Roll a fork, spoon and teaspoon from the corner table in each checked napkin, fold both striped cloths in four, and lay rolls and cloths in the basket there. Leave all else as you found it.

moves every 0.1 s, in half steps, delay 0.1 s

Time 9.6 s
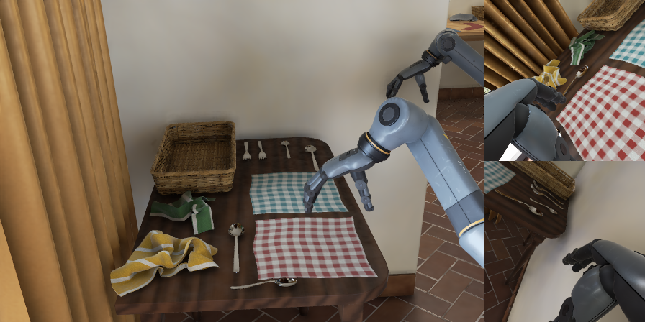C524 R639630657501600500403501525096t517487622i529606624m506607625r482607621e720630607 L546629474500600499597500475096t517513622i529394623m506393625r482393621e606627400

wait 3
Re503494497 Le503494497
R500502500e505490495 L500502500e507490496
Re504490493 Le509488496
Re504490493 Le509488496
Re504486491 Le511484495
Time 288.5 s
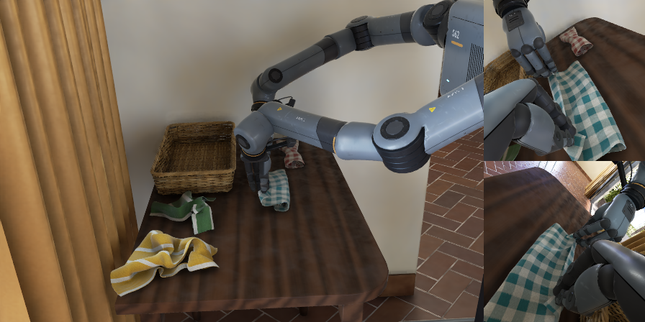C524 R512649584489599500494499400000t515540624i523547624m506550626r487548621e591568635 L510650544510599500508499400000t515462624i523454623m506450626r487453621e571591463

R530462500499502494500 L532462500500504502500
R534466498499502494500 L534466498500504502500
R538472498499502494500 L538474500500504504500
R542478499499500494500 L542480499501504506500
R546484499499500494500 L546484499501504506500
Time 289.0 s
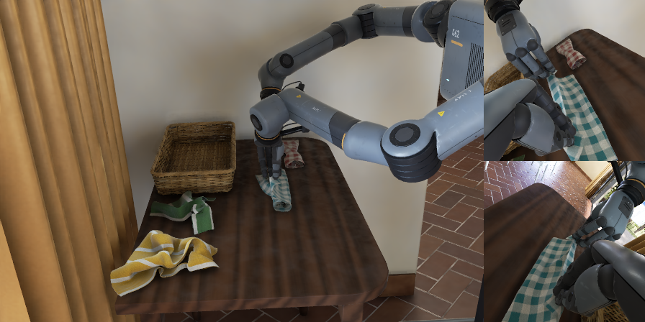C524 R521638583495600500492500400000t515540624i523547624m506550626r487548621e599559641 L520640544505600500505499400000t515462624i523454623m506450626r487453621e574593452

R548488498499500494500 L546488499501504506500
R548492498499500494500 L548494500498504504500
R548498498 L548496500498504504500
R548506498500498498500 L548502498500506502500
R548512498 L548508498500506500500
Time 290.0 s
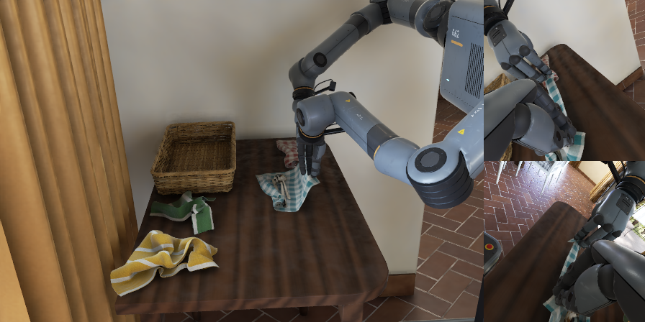C524 R546641582500600500494500400000t515540624i523547624m506550626r487548621e612551646 L544642543500600499497499400000t514461624i523455623m506450626r487453621e582599441

R538534498e506496501 L538532498500504500500
R534536498500498500500 L534536498500504500500
R528536499502498500500 L528536499500504500500
R524536499 L524534499
R518532498500498500500 L518532498500502500500
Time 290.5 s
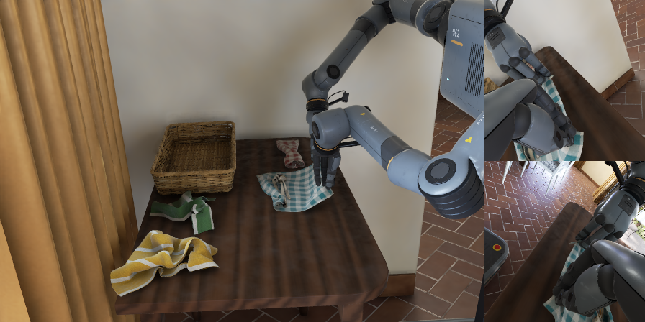C524 R557651582500600500496500400000t515540624i523547624m506550626r487548621e614551647 L554651543500600499493499400000t514461624i523455623m506450626r487453621e587604439

R516532498 L516530496
R514530498500498500500 L514528496500502500500
R510528501 L512530499
R508528501500498500500 L508526499500502500500
R504518500 L502514500
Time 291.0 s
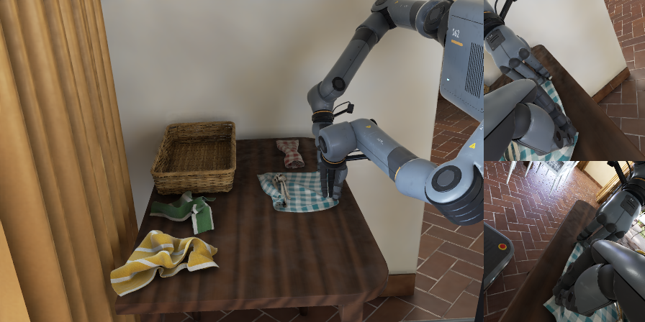C524 R560659582500600500497500400000t515540624i523547624m506550626r487548621e614555647 L557659542500600499492499400000t514461624i523455623m506450626r487453621e590606439

hold
hold
hold
hold
R500500500t504520492i499490496 L502502500t505478491i499508496
R500502500t504512495i500497498m500498497r500505501 L502504500t504486494i500500499m500502497r499494501
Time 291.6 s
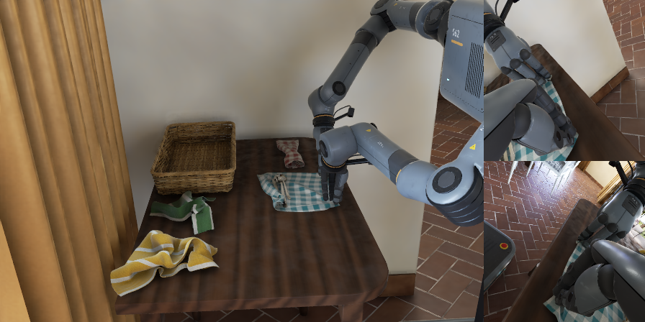C524 R561661582500600500498500400000t515540624i523547624m506550626r487548621e613557646 L558661543500600499491499400000t514461624i523455623m506450626r487453621e590606439

R502504500t502495499i501511501m500511500r499514501 L502504500t503503498i501487502m500491498r499486501
Rt502482501i502520501m500515500r498517500 L502504500t502515500i502477502m500485500r498476502
R502502500t502480501m500519500r498517499 Lt502518500i502481501m500482500r499484500
R502504500t501487500i501513500m500512499 L502502500t500513501i501487500r499491499
R502504500 L502504500
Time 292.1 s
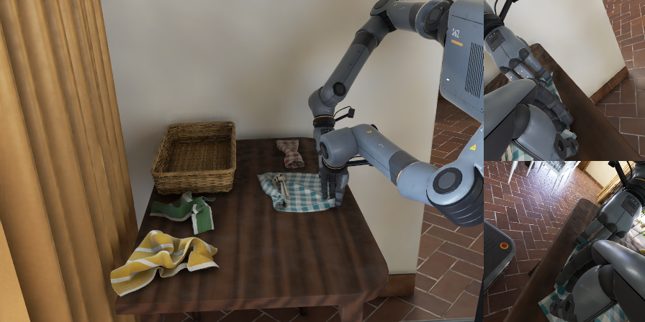C524 R561662582500600500498500400026t517524624i525566625m506568625r486567621e613557646 L558662542500600499491499400025t517475623i525433625m506433625r485431622e591606439

R502504500i500503500 L502504500
hold
hold
hold
R494466501 L494468501
R482438502500502500500 L486440500500498500500
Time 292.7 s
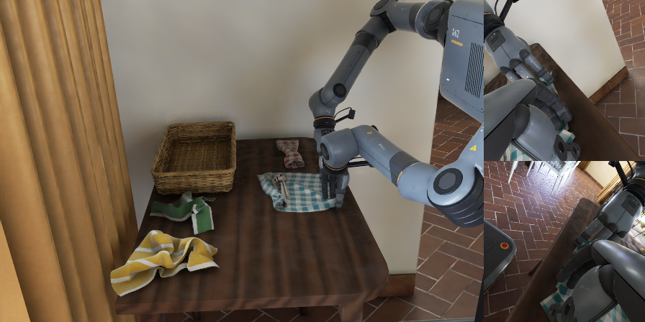C524 R562662582500600500498500400032t517522623i526570625m506571624r485570621e614556647 L558662542500600499491499400032t517478624i526430625m506429625r485429621e590606439

R460446503500504500500 L468446498500494500500
R436468505500506500500 L445464496500490500500
R413482510500506500500 L421476495500488500500
R399488514500506498500e450528484 L405482495500488500500
R395490512500506500500 L401488495500488500500
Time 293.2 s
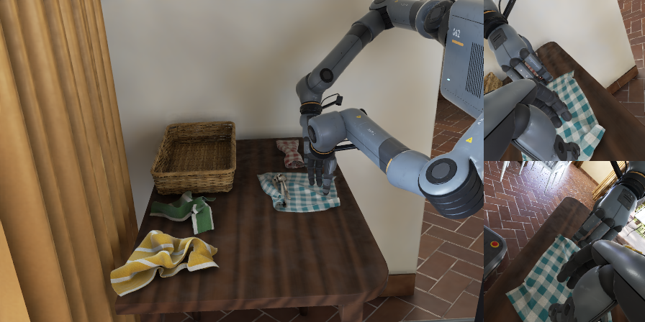C524 R548651583500600500494500400032t517522623i526570625m506571624r485570621e610556646 L547651542500600499498499400032t517478624i526430625m506429625r485429621e585602440

R398494510500506502500 L405492495500488500500
R406504507 L411496494500486502500
R412512506500504500500 L417500498500482502500
R414520504500504500500 L417504498500482502500
R418524502500504502500e444534454 L421506499500484502500
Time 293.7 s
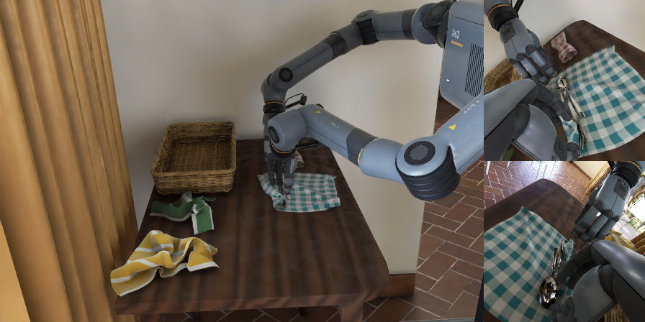C524 R521651586500600500490500401032t517522623i526570625m506571624r485571621e595566638 L521649541500600499511499401032t517478624i526430625m506429625r485429621e578597448

R450516500 L452504500500490500500
L486500500
R502498502
hold
R500500500500502500500
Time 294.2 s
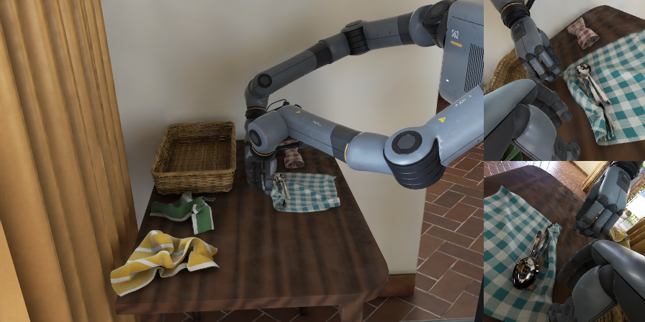C524 R510655586500600500488500401032t517522623i526570625m506571624r485571621e587571631 L510650540501600499519499402032t517478624i526430625m506429625r485429621e575595454

R498502500
L498502500
L498502500
hold
hold
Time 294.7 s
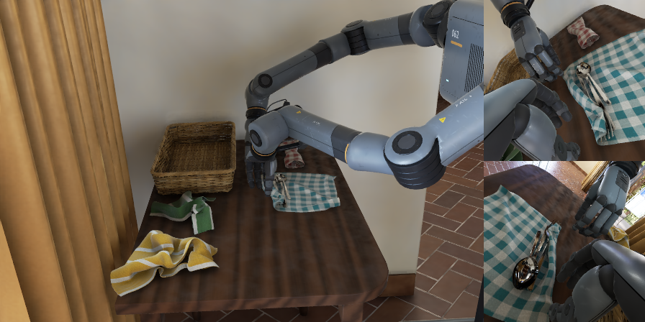C524 R509655586500600500487500401032t517522623i526570625m506571624r485571621e587571631 L510650540500600499519499402032t517478624i526430625m506429625r485429621e574595454

hold
R496514500500490500500 L516508516500502502500
R494528503498480500500 L530516533502506502500
R496528500498484500500 L532520536502508500500
R498524500500492500500 L525520527500506500500
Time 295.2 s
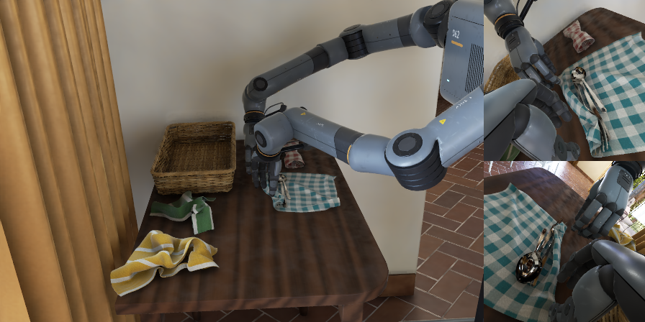C524 R509659586500600499496499400032t517522623i526570625m506571624r485570621e585574629 L514653545500600500516500401032t517478624i526430625m506429625r485429621e575596455

R500520500 L516520516500506500500
R500516500 L509518507
R500514500 L502518502
R500514500 L500518500
R500510500 L500516500
